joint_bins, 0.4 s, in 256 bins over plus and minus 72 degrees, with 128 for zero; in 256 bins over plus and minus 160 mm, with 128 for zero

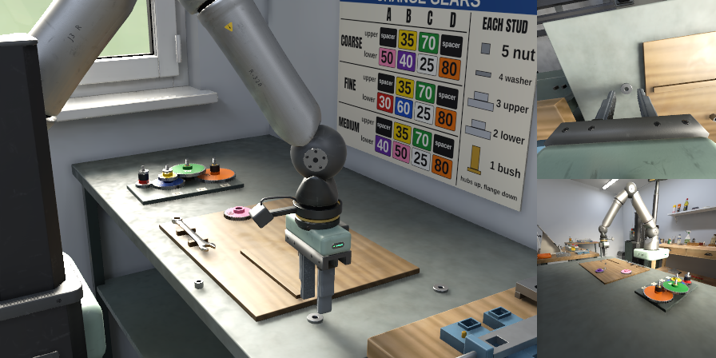R joints 104 33 -15 116 15 33 -37, -163 -407 38, 0 0 -100, 100 -4 0, 38. Torso joints 512. Base. Camera -875 54 506, 84 -45 -32, -48 -88 -1

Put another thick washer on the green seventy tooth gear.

130 132 130 128 130 124 126 89 128 128 128 128
